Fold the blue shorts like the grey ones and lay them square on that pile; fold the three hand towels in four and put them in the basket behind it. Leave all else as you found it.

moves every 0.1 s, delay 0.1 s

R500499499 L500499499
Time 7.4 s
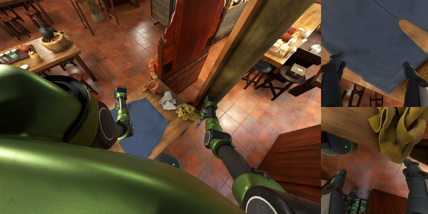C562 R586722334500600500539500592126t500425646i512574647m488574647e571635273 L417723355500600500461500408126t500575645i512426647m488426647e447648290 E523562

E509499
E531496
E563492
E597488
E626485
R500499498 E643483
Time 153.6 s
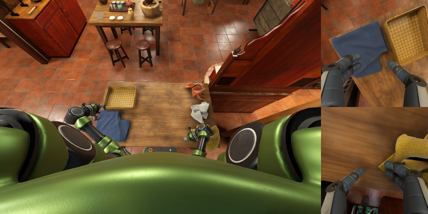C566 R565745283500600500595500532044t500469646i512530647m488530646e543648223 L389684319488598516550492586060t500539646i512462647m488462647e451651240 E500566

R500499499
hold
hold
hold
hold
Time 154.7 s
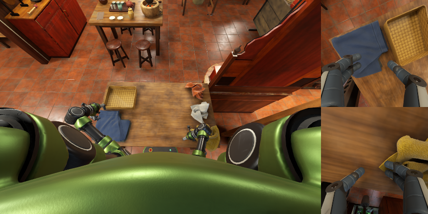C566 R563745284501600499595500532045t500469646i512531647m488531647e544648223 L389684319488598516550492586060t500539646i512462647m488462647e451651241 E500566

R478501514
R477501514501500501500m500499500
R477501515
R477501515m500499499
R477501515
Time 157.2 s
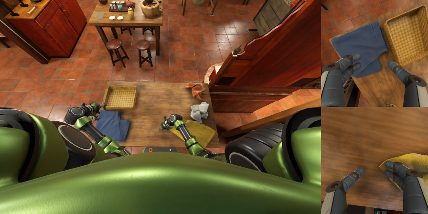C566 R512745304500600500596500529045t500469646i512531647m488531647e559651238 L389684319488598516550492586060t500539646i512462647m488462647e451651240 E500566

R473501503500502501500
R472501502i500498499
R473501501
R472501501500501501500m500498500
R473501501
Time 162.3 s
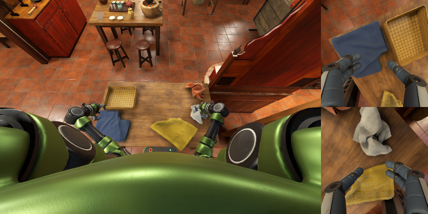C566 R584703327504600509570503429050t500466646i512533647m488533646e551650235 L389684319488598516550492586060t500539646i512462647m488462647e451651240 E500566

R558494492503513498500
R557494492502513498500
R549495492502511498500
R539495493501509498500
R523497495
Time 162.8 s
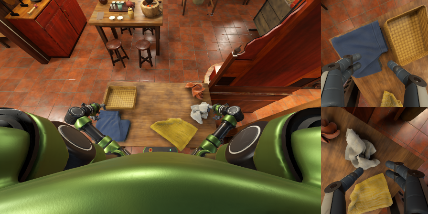C566 R608700324508599511556505417050t500466646i512533647m488533646e553651242 L389684319488598516550492586060t500539646i512462647m488462647e451651240 E500566

hold
R504499499
R501499499
hold
hold
R497501501500497498500t500503500i500498500m500499500 L504500499500501500500t500495500i500505500m500505500
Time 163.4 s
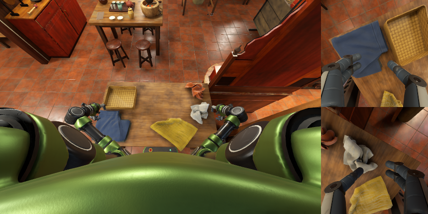C566 R611700324509599511554505416050t500466646i512533647m488533646e554651243 L389684319488598516550492586060t500539646i512462647m488462647e451651240 E500566

R494502503500493496500t500507498i500495499m500495499 L507501499500502500500
R491503505499487493500t500503500i500498500m500498500 L510502500500503500500t500495500i500505500m500505500
R488504507499483490500t500499500 L511503500499504500500t500497499i500503499m500503499
R486505508498480489500t500497501 L513503500499504499500t500489497i500509498m500509498
R486506508498479488500 L515504500499505499500t500496499i500503499m500503499
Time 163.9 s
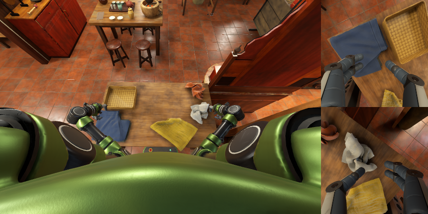C566 R608701326517598512568497427045t500468645i512531647m488531646e553651242 L393685319489598516554493584046t500532645i512469646m488469646e452651239 E500566

R485505508498479488500 L518504500499505499500t500491498i500507499m500507499
R485505508498478488500 L520505500499506500500t500504501i500498501m500498501
R484504509498478489500 L521505500499506500500
R483504509499478490500 L522505501499507500500m500496501
R483504509499478490500 L522506501499507499500t500503501
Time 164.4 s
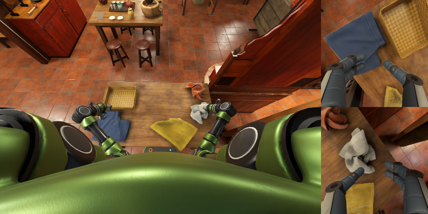C566 R603703330528595516584484449046t500468646i512531647m488531646e553651241 L400687320490598515559494580042t500530645i512471646m488471646e454651237 E500566

R482504508499478490500 L522506501499507499500i500499500
R482503508499478490500 L522506501499507499500
R481503508499478490500 L522505501499507499500
R481503508499478490500 L523505500499507499500
R480502508499477490500 L522505500499507499500
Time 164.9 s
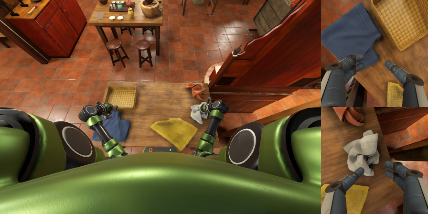C566 R595705334535590524593470477046t500468646i512531647m488531646e553651239 L409690321492599514567494574046t500532646i512469647m488469647e455650234 E500566

R480502507499477491500 L522506500499507499500
R479502507499477491500 L522506501499507499500
R478502507499477491500 L522506501499507499500
R478502506499477491500 L522506500499507499500
R477502505500477492500 L522506500499507500500
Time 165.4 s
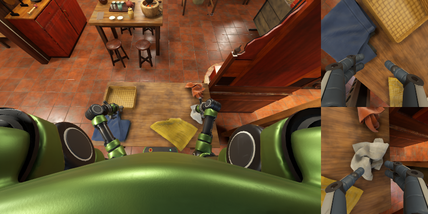C566 R586706338538585536589456511046t500468646i512531647m488531646e554651238 L419693322495599513575495566046t500532646i512469647m488469647e455650231 E500566

R477502504500477492500 L522506500499507500500
R476502504499477492500 L522506500499507499500
R476502504499477492500 L522506500499507499500
R475502503499477493500 L522506500499507499500
R475502502499477493500 L522506500499507499500
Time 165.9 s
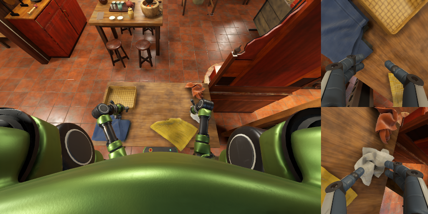C566 R576707340534582547575447539046t500468646i512531647m488531646e554651236 L429695322497599512581496558046t500532646i512469647m488469647e454649228 E500566

R475502501499477493500 L522507499499507499500
R475502500499477492500 L522507498499507499500
R474503499499477493500 L522508498499507499500
R473503498499476493500 L522507498499507499500
R474503497498476493500 L521508498499507499500
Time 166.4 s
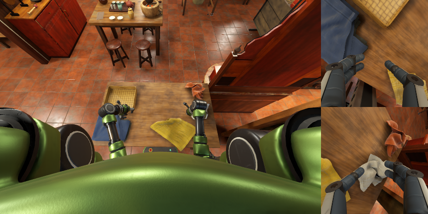C566 R566708341526579555555441559046t500468646i512531647m488531646e555651235 L437698322499599510586496551046t500532646i512469647m488469647e453649227 E500566

R474504495498476493500 L521508498499507500500
R475505490497477493500 L521509497499507500500
R477507486497478494500 L520508497499506500500
R484505488498484496500 L515506497
R492503492
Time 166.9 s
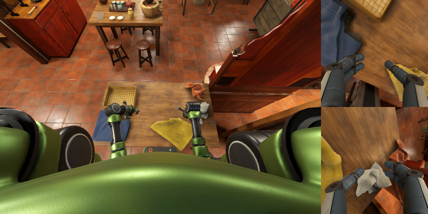C566 R556710338515579559527439575046t500468646i512531647m488531646e557650232 L445702322499600509590497543046t500532646i512469647m488469647e451649225 E500566

hold
hold
hold
R492503493498493498500 L506503498499502500500
R485506487497486496500 L513506497499504500500
R479509481496479494500 L518509495499506500500
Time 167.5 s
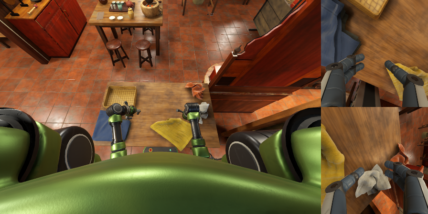C566 R554711336512580559521440577046t500468646i512531647m488531646e557650231 L447703321500600508591497542046t500532646i512469647m488469647e450649225 E500566

R478509479496477493500 L520510495499506500500
R479509478496477493500 L520510494499506500500
R481509476495477494500 L520510494499505500500
R483509475495477494500 L520511494499505500500
R484509474495477494500 L519511494499505500500
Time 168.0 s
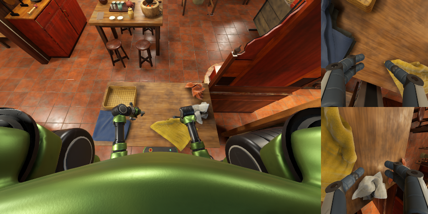C566 R545715328502582557491444582046t500468646i512531647m488531646e560649227 L455707320500600507594498534046t500532646i512469647m488469647e448649224 E500566

R484509474495477494500 L519512494499506500500
R484509474494477494500 L519511493499506500500
R486509474494477494500 L519512493499506500500
R489509473494477494500 L519512493499505500500
R492508471494477493500 L518512493499505500500
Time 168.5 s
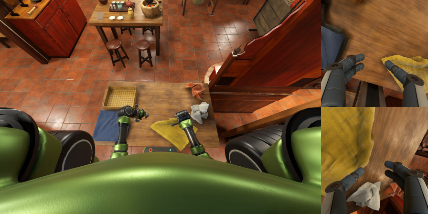C566 R539719318492587549460452578046t500468646i512531647m488531646e564648224 L463712317500600505596499527046t500532646i512469647m488469647e446649224 E500566

R493507471494477493500 L518512493499505500500
R493507471494477493500 L518512492499506500500
R494508471494477494500 L518512493499506500500
R496507472494477494500 L518513492499507500500
R498506472493477493500 L517513493499507499500
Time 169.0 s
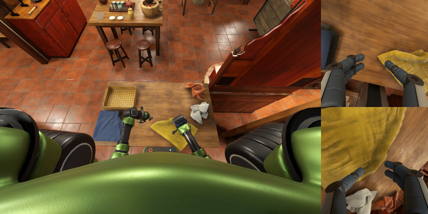C566 R535722306486592537432464563046t500468646i512531647m488531646e568647221 L470717315500600503598499519046t500532646i512469647m488469647e443649225 E500566

R501506472493477493500 L517513492498507499500
R502506472493478493500 L517513493498507500500
R504505472493478493500 L517513493498507500500
R504505472493478492500 L517514493499506500500
R506504472493478492500 L515515493499504500500
